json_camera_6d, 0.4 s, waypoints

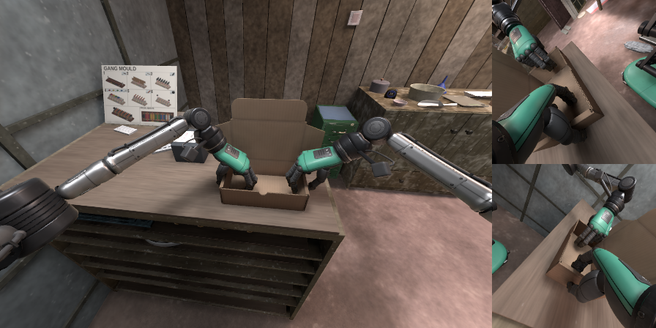R 157 68 511, -11 75 65, -98 -18 4, 14, tips 14 35 123, 23 64 125, 7 64 123, -10 43 56, -22 42 51. L -35 68 538, -10 76 65, -99 -16 5, 60, tips 15 -10 125, 23 -83 125, 7 -85 125, -10 -40 66, -21 -39 59. Base. Head 6 32. Camera 423, -1 -78 -63
{"right": {"position": [0.157, 0.068, 0.511], "rotation": [-0.141, 0.634, -0.760, -0.984, -0.176, 0.036], "gripper": 0.014, "thumb": [0.014, 0.035, 0.123], "index": [0.023, 0.064, 0.125], "middle": [0.007, 0.064, 0.123], "ring": [-0.010, 0.043, 0.056], "little": [-0.022, 0.042, 0.051]}, "left": {"position": [-0.035, 0.068, 0.538], "rotation": [-0.140, 0.632, -0.763, -0.986, -0.163, 0.046], "gripper": 0.060, "thumb": [0.015, -0.010, 0.125], "index": [0.023, -0.083, 0.125], "middle": [0.007, -0.085, 0.125], "ring": [-0.010, -0.040, 0.066], "little": [-0.021, -0.039, 0.059]}, "base": [0.000, 0.000, 0.000], "head": [0.099, 0.552]}

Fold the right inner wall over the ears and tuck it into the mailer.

{"right": {"position": [0.156, 0.069, 0.512], "rotation": [-0.139, 0.619, -0.773, -0.976, -0.216, 0.002], "gripper": 0.000, "thumb": [0.019, 0.059, 0.113], "index": [0.022, 0.050, 0.121], "middle": [0.006, 0.052, 0.119], "ring": [-0.011, 0.043, 0.056], "little": [-0.022, 0.042, 0.050]}, "left": {"position": [-0.039, 0.080, 0.551], "rotation": [-0.139, 0.619, -0.773, -0.981, -0.196, 0.019], "gripper": 0.063, "thumb": [0.016, -0.010, 0.124], "index": [0.023, -0.091, 0.125], "middle": [0.008, -0.084, 0.127], "ring": [-0.010, -0.040, 0.065], "little": [-0.021, -0.039, 0.059]}, "base": [0.000, 0.000, 0.000], "head": [0.097, 0.552]}
